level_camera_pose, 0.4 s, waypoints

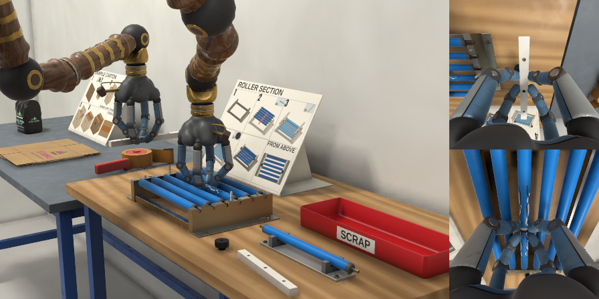R -63 518 1837, 0 100 0, -97 0 22, 22, tips 0 -22 177, 20 3 176, 3 20 176, -19 -3 176. L -256 442 2070, 0 100 0, -98 0 22, 26, tips 0 22 177, 23 0 177, 1 -23 177, -22 0 177. Base. Camera 582, -1 23 97, 100 2 0
R484629709500600500403500522022t500500500i500500500m500500500r500500500 L436610768500600500402500522026t500500500i500500500m500500500r500500500 B500500500

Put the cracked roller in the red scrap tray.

R484628709500600500403500522007t500510495i487493493m494486493r512506493 L436610768500600500402500522011t501492496i492507496m493508496r508493496
